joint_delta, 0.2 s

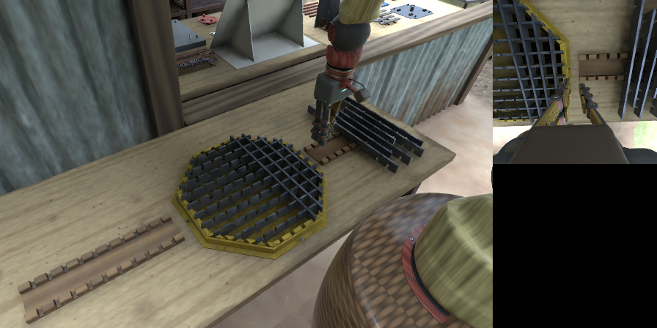R joints 19 30 17 113 -1 20 -24, 496 -164 118, 1 -1 -100, 9 -100 1, 18. Torso joints 382. Base. Camera 13 376 662, 61 -38 -69, -50 -86 3

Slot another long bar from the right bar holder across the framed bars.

R566506495480502519431500 B500500500
